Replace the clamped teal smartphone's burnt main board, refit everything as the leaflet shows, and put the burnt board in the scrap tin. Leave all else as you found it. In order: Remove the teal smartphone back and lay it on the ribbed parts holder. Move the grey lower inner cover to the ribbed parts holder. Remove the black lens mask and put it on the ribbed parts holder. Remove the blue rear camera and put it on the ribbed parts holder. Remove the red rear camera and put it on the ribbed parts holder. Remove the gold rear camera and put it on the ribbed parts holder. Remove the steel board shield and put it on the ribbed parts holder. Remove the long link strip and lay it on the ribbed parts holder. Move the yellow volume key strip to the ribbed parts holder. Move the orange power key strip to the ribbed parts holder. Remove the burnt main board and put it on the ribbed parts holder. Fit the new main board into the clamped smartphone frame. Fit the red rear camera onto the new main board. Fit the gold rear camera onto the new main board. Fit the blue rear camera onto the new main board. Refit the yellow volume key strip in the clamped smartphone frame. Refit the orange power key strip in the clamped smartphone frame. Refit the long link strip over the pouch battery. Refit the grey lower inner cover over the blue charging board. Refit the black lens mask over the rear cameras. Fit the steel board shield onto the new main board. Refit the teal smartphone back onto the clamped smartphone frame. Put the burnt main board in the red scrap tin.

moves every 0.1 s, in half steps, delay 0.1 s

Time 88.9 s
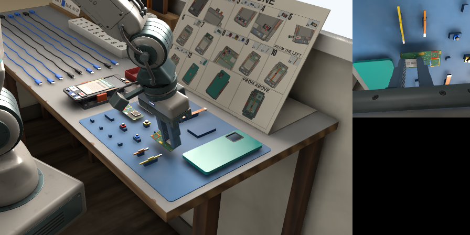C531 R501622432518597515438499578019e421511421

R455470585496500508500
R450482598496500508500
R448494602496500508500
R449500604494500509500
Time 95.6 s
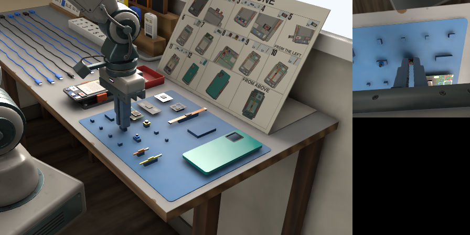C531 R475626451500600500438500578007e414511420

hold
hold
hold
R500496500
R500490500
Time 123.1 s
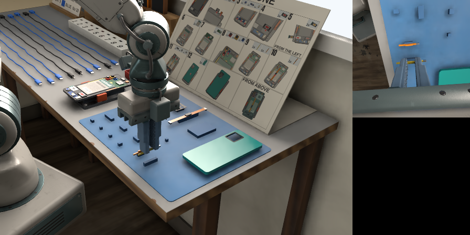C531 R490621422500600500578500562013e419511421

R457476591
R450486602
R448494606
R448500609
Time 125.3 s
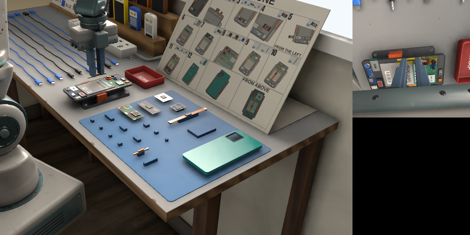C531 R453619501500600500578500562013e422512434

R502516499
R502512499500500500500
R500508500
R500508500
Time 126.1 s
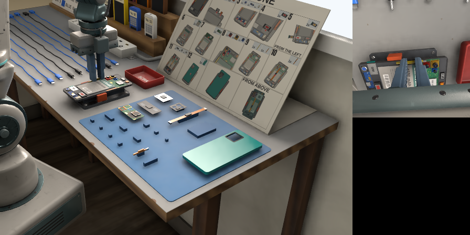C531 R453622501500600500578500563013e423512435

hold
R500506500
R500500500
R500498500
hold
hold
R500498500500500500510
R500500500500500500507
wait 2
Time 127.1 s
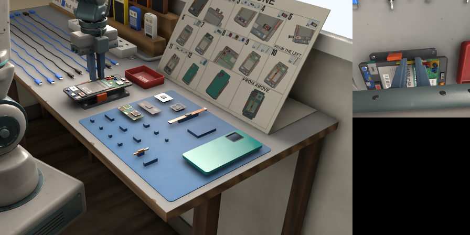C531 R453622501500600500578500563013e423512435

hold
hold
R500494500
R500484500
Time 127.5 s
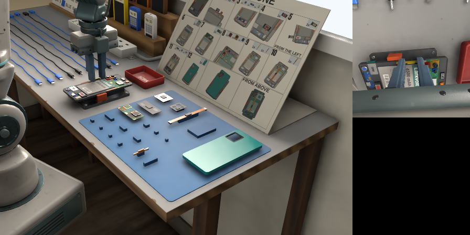C531 R453622501500600500578500563020e423512435

R505480489
R513484472
R523490448
R533492427
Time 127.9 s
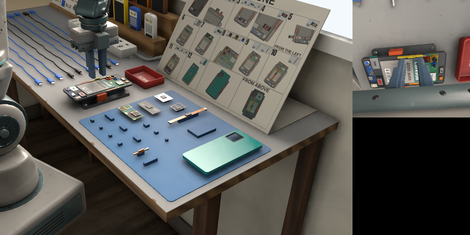C531 R454619499500600500578500563020e421512433

R541494410
R544496404
R545498401
R545500401
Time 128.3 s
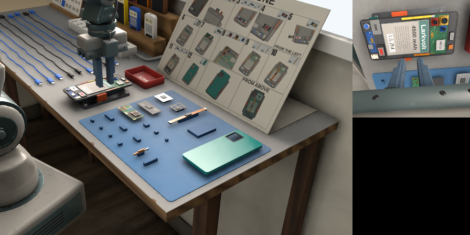C531 R461617482500600500578500563020e414511425

R545500401
R545500401
R545500401
R545500401
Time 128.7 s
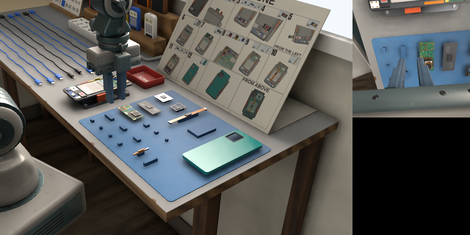C531 R470617462500600501578500563020e409511419

R546502402
R546502402
R544506406
R538512417
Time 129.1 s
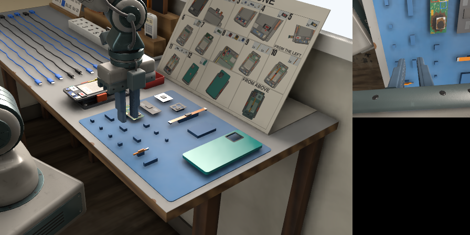C531 R479618442500600501578500563020e409511418

R529516435
R521514455
R512508475
hold
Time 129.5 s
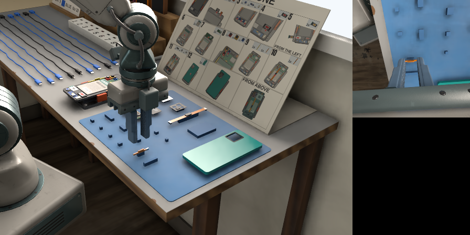C531 R485620428500600501578500563020e414511419

hold
R500500500
hold
hold
R500508500
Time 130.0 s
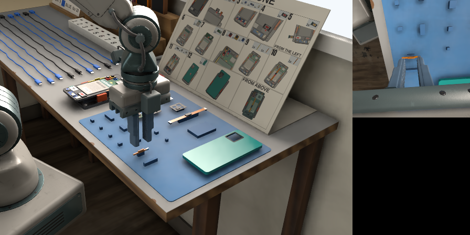C531 R486621426500600500578500563020e415511419

R500516500
R500522500
R500522500
R500518500
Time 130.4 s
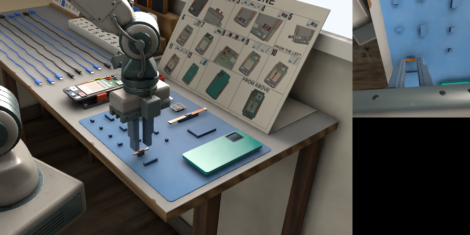C531 R486624426500600500578500563020e417511420

R500512500
hold
hold
R500500500500500500495
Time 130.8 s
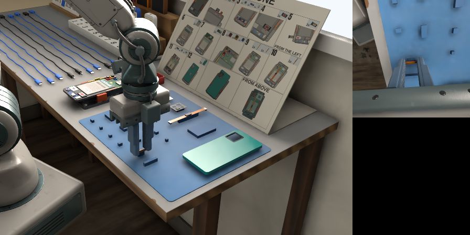C531 R486626426500600500578500563020e419511421

hold
hold
hold
R500500500500500500485
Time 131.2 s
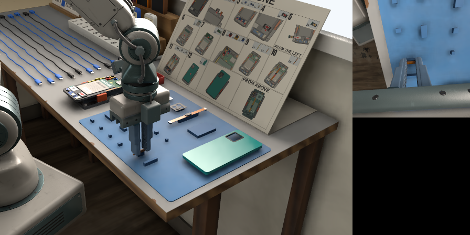C531 R486626426500600500578500562015e419511421

hold
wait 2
R500496500
R500492500
R500484500
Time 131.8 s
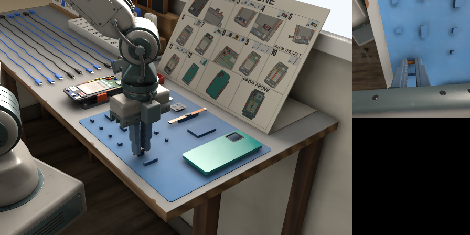C531 R486626426500600500578500562013e418511421

R499478503
R495472518
R487472538
R479472562
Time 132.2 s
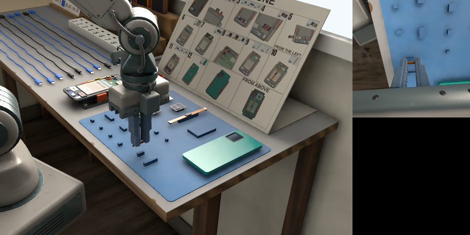C531 R485621429500600500578500562013e415511419

R472474581
R468482593
R468494596
R468500596
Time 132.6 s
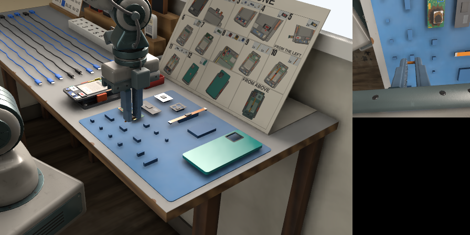C531 R480616445500600500578500562013e410511418

R466500597
R466500597
R466502597
R468502596
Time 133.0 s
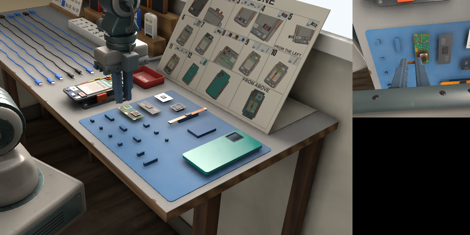C531 R473617465500600499578500562013e412511421

R466502594
R470506585
R475510571
R484510552
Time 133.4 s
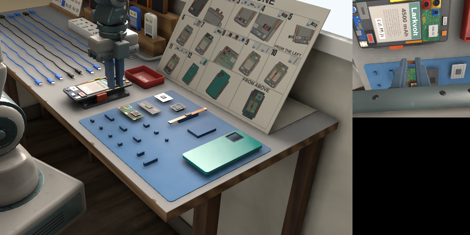C531 R466617483500600499578500562013e417511426

R489508534
hold
R498500504
hold
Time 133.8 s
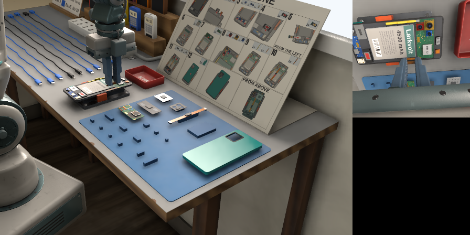C531 R465619489500600500578500562013e421512430

R500500500
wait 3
R500506500
R500512500
R500514500
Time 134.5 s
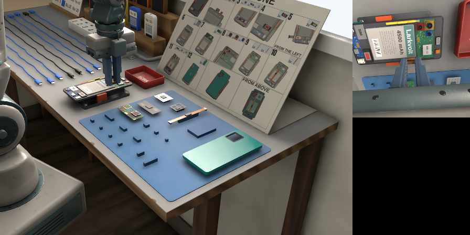C531 R465619489500600500578500562013e421512430

R500512500
R500510500
R500510500
R500510500
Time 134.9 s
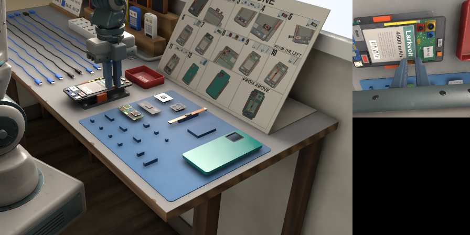C531 R464622489500600500578500562013e422512432

R500512500
hold
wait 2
R500504500
R500500500
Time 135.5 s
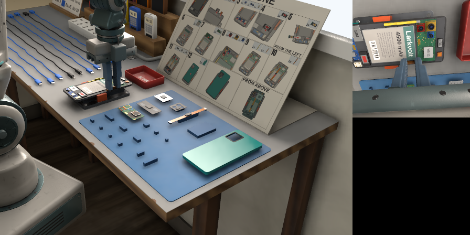C531 R464622489500600500578500562013e422512432

R500498500
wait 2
R500498500500500500510
R500500500500500500507
hold
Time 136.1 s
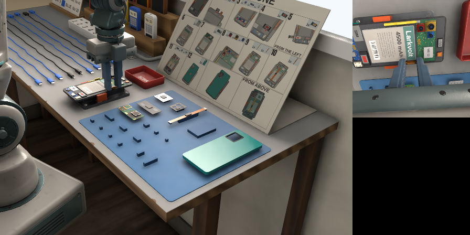C531 R464622489500600500578500562022e422512432

hold
R500494500
R500484500
R505480497500494500500
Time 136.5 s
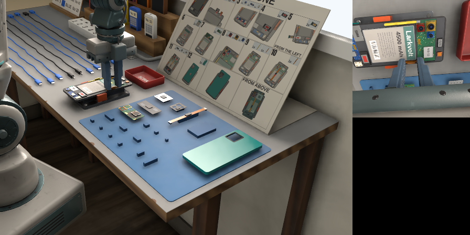C531 R464621489500600500578500562020e422512432

R513486494500482500500
R523492487500470500495
R534494482500464500500
R541494478500462500500
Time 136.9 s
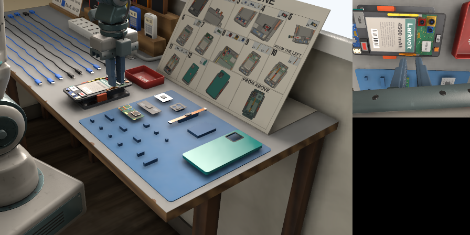C531 R468618488500600500568500573015e421512430

R544496476500462500500
R545496477500462500500
R545498477500462500500
R544500476499460498500
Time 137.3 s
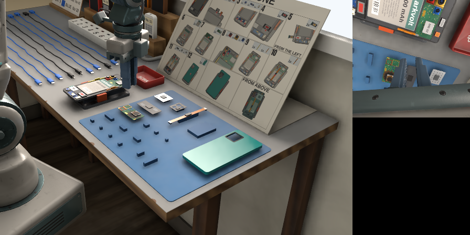C531 R477617483500600500546500589015e423512430

R544500476499460498500
R544500476500462500500
R545500477500462500500
R545500477500462500500
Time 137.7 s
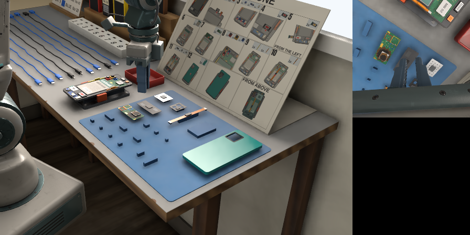C531 R486617478500600500519500598015e427512431

R545500477499460498500
R544500476499460498500
R544498476500462500500
R544502476500462500500
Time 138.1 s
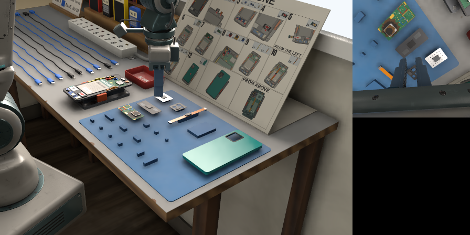C531 R495617473500600500491500600015e431513432

R545506477500460500500e531506496
R544508476499460498500
R546512475499462498500
R542518480500462500500
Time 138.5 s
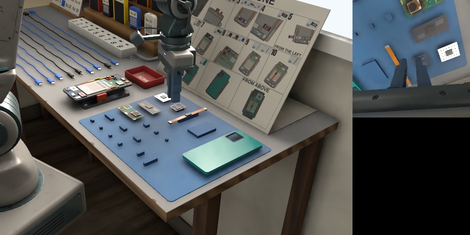C531 R504618468500600500464500593015e437514432

R537520483500462500500
R529516486500466500500
R518510491500474500500
R510506493500484500500
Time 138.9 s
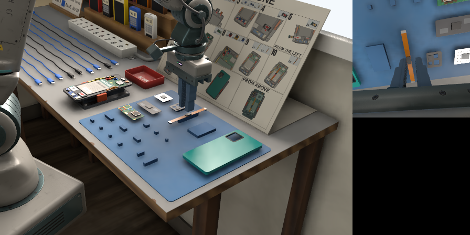C531 R511622465500600500441500581015e443516433

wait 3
R500500500
hold
hold
R500508500
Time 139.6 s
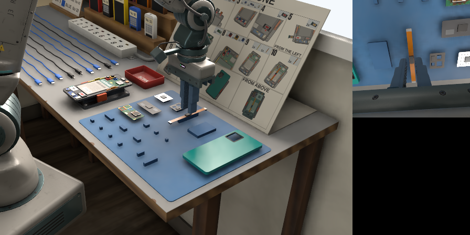C531 R512623464500600500438500578015e445517432

R500518500
R500518500
R501512502
R498506501
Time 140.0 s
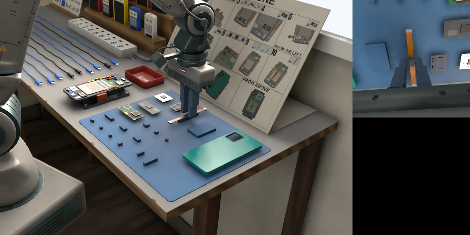C531 R512625464500600500438500578015e446517433

hold
hold
R500500500499500498494
hold
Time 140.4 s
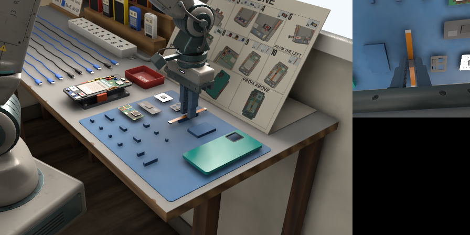C531 R511626464500600500438500578014e446517433

hold
hold
R500500500500500500495
hold
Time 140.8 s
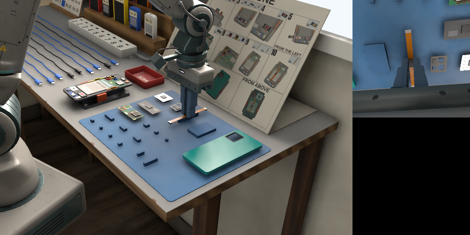C531 R512626464500600500438501578007e446517433

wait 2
R500496500
R500490500
R500484500
R497478499
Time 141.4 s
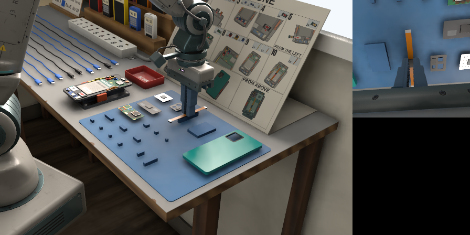C531 R512625465500600500438501578007e446517433

R481472508
R459468518
R429470530
R408476539
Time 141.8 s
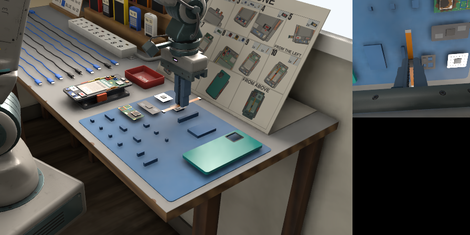C531 R506619467501600500438501578007e440515432

R396486545
R391494549501500502500
R389500547
R389500547
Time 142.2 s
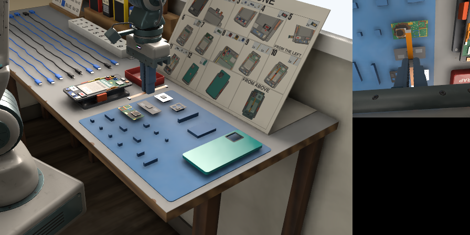C531 R485617476501600500438501578007e427512430

R391500546
R394502546
R403506542
R418510535
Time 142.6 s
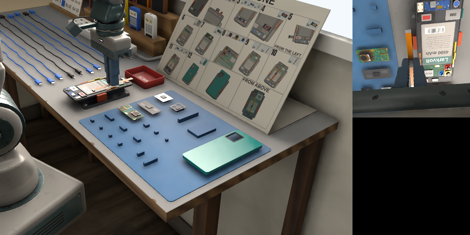C531 R463617485501600500438501578007e417511427

R442510524
R462508515
R481504508
hold
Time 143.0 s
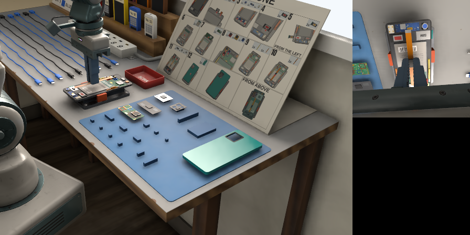C531 R451619490500600500438501578007e414511427

hold
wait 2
R503506501
R503512501
R502514499
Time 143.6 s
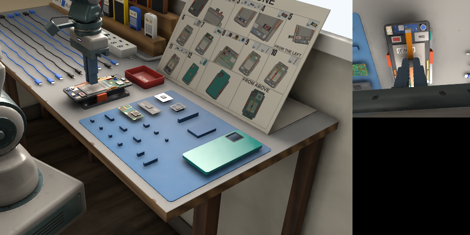C531 R451619490500600500438500578007e415511427

R500512500
R500510500
R500510500
R500510500
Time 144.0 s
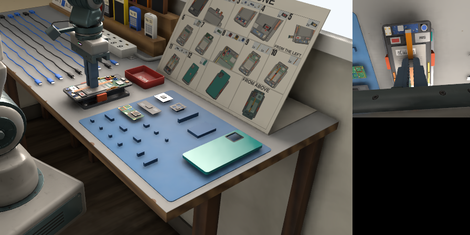C531 R451622490500600500438500578007e416511428

R500512500
hold
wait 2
R502504499
R502500499
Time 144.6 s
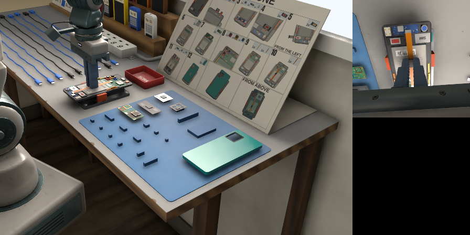C531 R451622490500600500438500578007e416511428

R500498500
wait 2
R501498502500500500510
R501498502500500500508
R502500499
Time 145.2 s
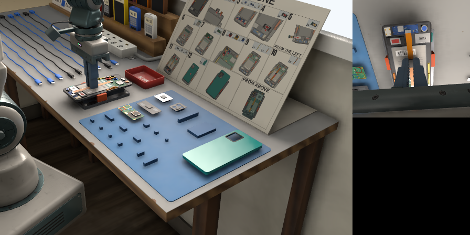C531 R451622490500600500438500578012e416511428

hold
R500494500
R500484500
R522478490
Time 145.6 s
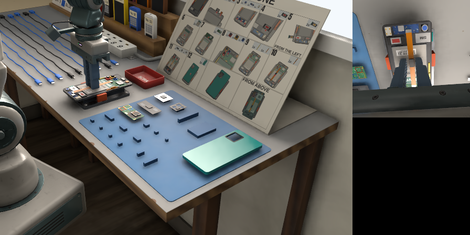C531 R452621490500600500438500578015e416511428

R563480472
R595486459500500500507
R606494454
R604504455
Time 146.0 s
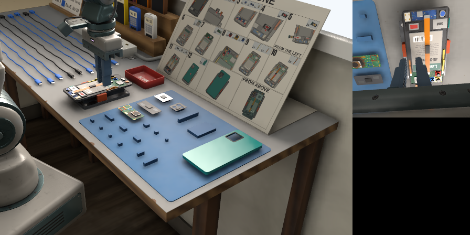C531 R462618485500600500438500578021e416511427

R604518455
R591528459
R568530469
R541522482
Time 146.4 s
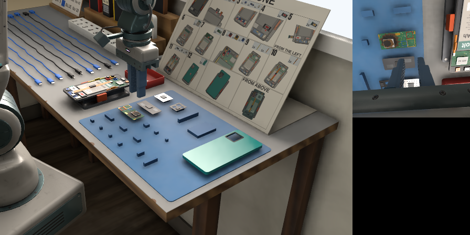C531 R483620476500600500438500578022e426512430

R517512493
hold
hold
R500500500500498500500
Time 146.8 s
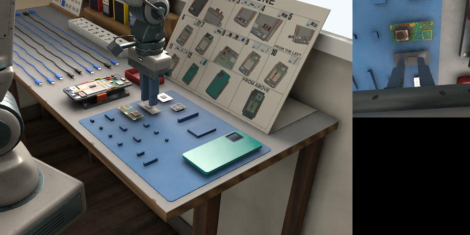C531 R488623474500600500438500578022e431513432

R500500500
hold
hold
R498508501
R498516501
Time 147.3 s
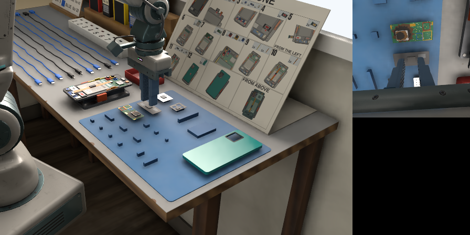C531 R488623474500600500437500578022e431513432

R500518500
R500512500
R500506500
hold
